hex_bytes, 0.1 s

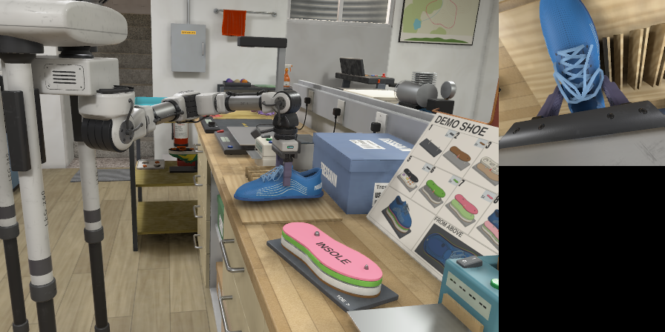R 113 365 1191, 1 100 0, -20 0 98, 69. Base. Camera 445, 1 27 96, 100 -4 0

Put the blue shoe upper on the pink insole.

80C76B7998007FE752771800800800
